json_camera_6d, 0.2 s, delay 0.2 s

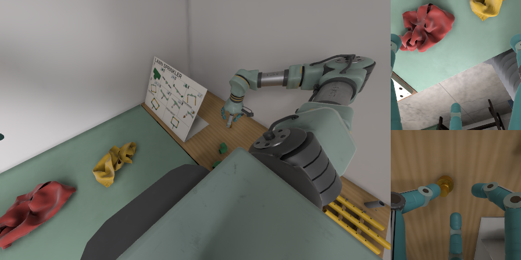R 185 -51 710, 0 60 80, -98 16 -12, 48, tips 0 -32 146, 28 16 147, -27 16 147. L -495 56 247, 0 61 80, 75 -53 40, 142, tips 0 82 147, 71 -41 147, -71 -41 147. Base. Head -41 53. Camera 599, 0 -60 -80
{"right": {"position": [0.185, -0.051, 0.710], "rotation": [0.198, 0.781, -0.593, -0.980, 0.158, -0.120], "gripper": 0.048, "thumb": [0.000, -0.032, 0.146], "index": [0.028, 0.016, 0.147], "middle": [-0.027, 0.016, 0.147]}, "left": {"position": [-0.495, 0.056, 0.247], "rotation": [-0.660, -0.598, 0.455, 0.751, -0.525, 0.400], "gripper": 0.142, "thumb": [0.000, 0.082, 0.147], "index": [0.071, -0.041, 0.147], "middle": [-0.071, -0.041, 0.147]}, "base": [0.000, 0.000, 0.000], "head": [-0.721, 0.919]}

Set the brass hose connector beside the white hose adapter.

{"right": {"position": [0.194, -0.047, 0.725], "rotation": [0.199, 0.781, -0.592, -0.980, 0.159, -0.119], "gripper": 0.048, "thumb": [0.000, -0.032, 0.146], "index": [0.028, 0.016, 0.147], "middle": [-0.027, 0.016, 0.147]}, "left": {"position": [-0.495, 0.056, 0.247], "rotation": [-0.660, -0.598, 0.454, 0.751, -0.526, 0.399], "gripper": 0.142, "thumb": [0.000, 0.082, 0.147], "index": [0.071, -0.041, 0.147], "middle": [-0.071, -0.041, 0.147]}, "base": [0.000, 0.000, 0.000], "head": [-0.720, 0.919]}
